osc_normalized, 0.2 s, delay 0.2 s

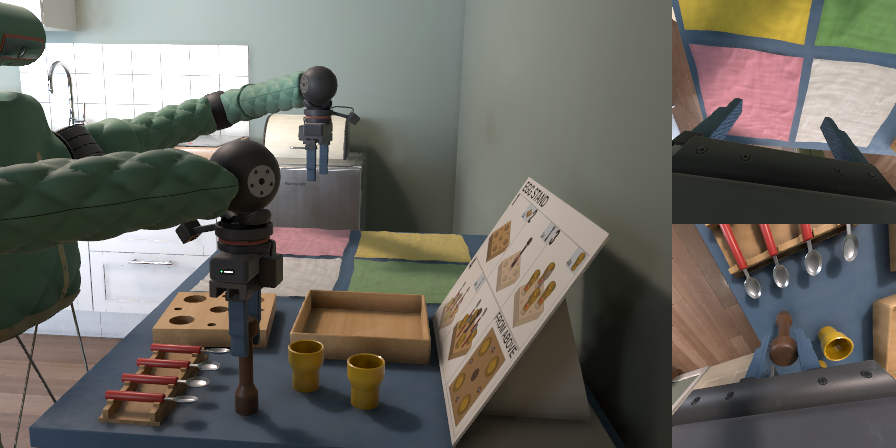R 708 -340 97, 0 0 -100, 1 100 0, 31. L 606 444 200, 0 0 -100, 0 -100 0, 110. Base. Camera 976 -1058 419, -20 95 -22, 98 21 2

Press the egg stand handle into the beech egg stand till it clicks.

[0.004, 0.006, 0.144, 0.000, 0.000, 0.000, 0.99, 0.000, 0.000, 0.000, 0.000, 0.000, 0.000, -1.00, 0.000, 0.000, 0.000]
